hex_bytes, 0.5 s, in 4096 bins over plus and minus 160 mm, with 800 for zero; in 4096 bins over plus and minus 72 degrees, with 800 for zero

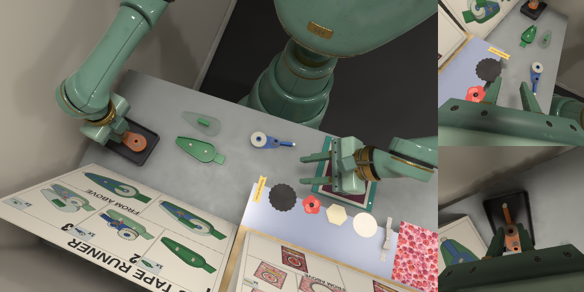R -261 689 251, 0 100 0, 48 0 87, 28. L 195 643 140, -66 75 7, 10 0 99, 40. Base. Camera 746, -1 95 30, 100 1 0

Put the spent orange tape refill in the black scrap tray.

8137F59057FB7FB811FE3800800800800800800A35800800800
